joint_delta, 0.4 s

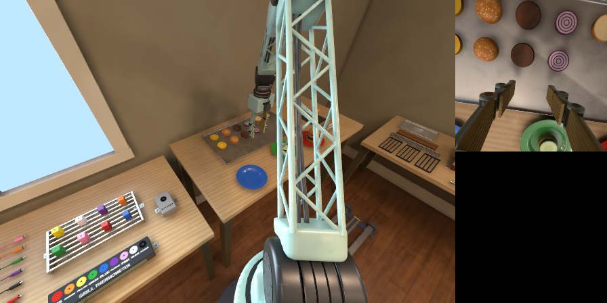R joints 37 47 97 -1 36 -36, 677 -500 73, -1 0 -100, 0 -100 0, 72. Torso joints 211. Camera 48 163 765, 59 -41 -69, -57 -82 0

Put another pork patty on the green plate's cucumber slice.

R464519451511525527500
